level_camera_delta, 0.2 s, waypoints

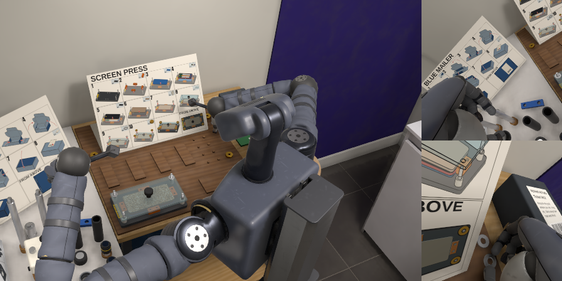R 125 1305 1462, 0 100 0, 33 0 94, 8, tips 17 30 107, 18 62 108, 6 43 73, -10 40 65, -21 39 59. L -286 990 845, 0 100 0, 54 0 -84, 14, tips 15 -27 124, 15 -67 125, 6 -43 74, -10 -40 66, -21 -39 60. Base. Camera 1311, 5 68 73, 100 -7 0

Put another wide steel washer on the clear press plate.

R500497500500500500492t501503498i501496498m500500497r500500497l500500497 L500500500t500500500i500500500m500500500l501500500 B500500500
